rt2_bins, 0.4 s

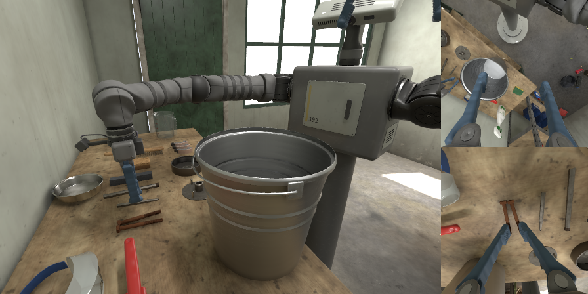R 694 -224 90, -3 4 -100, -33 -95 -3, 22. L 331 171 491, 0 -1 -100, -20 98 -1, 124. Camera 846 324 426, -60 -72 -36, -76 64 -1

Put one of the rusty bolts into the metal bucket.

0 129 128 119 123 126 146 209 128 128 128 128 128 128 0
